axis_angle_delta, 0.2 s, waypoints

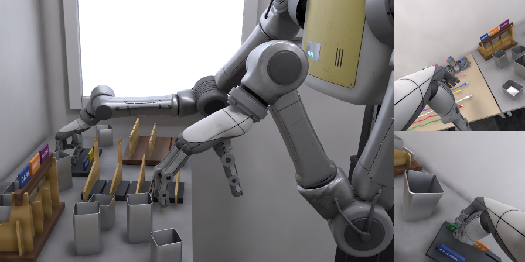R 696 -501 40, 0 0 -100, 98 -21 0, 2, tips 17 41 134, 26 59 136, 7 59 135, -11 44 70. L 444 199 261, 0 0 -100, -100 0 0, 104, tips 9 10 133, 25 -112 135, 6 -113 135, -11 -113 131. Base. Camera 599 777 560, -23 -92 -31, -97 23 4

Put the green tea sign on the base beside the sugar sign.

right position: -0.6 -0.2 3.2; gripper: 0.0; thumb: 0.1 1.2 -0.4; index: -0.2 -0.6 -0.2; middle: 0.0 -0.5 -0.3; ring: 0.0 0.1 -0.7
left position: 0.0 0.0 0.0; rotation: -0.65 -0.76 -0.03 0.1
base: 0.0 0.0 0.0
